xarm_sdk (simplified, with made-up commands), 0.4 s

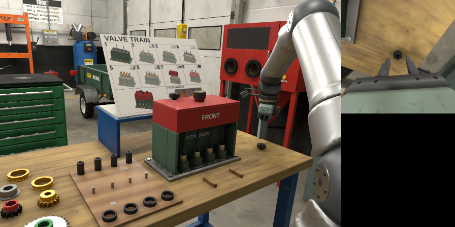R 502 -444 55, 0 0 -100, 51 -86 0, 43. Base. Camera -55 367 366, 80 -54 -26, -55 -83 4
arm.set_servo_cartesian([501.9, -443.6, 54.6, 179.9, 0.1, 30.8])
arm.set_gripper_position(330)
base.move(0.0, 0.0, 0.0)

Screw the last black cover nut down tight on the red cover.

arm.set_servo_cartesian([502.7, -442.1, 32.3, 179.9, 0.1, 30.8])
base.move(0.0, -0.1, 0.0)
